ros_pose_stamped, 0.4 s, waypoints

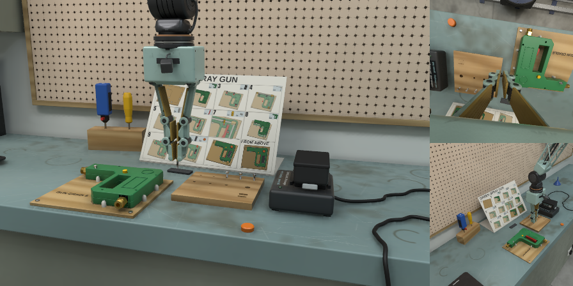R 777 -77 110, 2 -1 -100, 0 100 -1, 8. Camera -65 -395 349, 94 25 -24, 26 -97 1
pose: {position: {x: 0.7771, y: -0.0769, z: 0.1099}, orientation: {x: 0.001, y: 1.000, z: -0.004, w: 0.010}}
gripper: {position: 0.0077}

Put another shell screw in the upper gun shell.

pose: {position: {x: 0.6952, y: -0.0300, z: 0.1139}, orientation: {x: 0.002, y: 1.000, z: 0.002, w: -0.001}}
gripper: {position: 0.0000}
